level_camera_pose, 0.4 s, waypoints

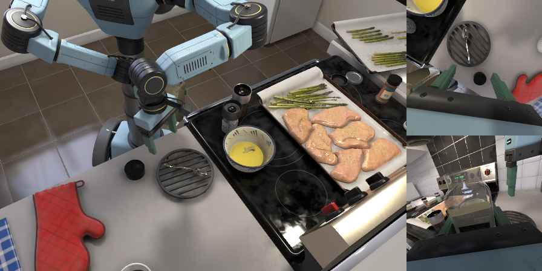R -49 719 690, 84 1 -54, -54 0 -84, 63. L -80 716 532, 11 99 -9, -55 -1 -83, 80. Camera 890, 3 79 61, 100 -4 0
R488680422584501446446500416063 L480679383511599491445499417080

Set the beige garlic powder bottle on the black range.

R477677401560500420420499440053 L474655383512596476411500454080
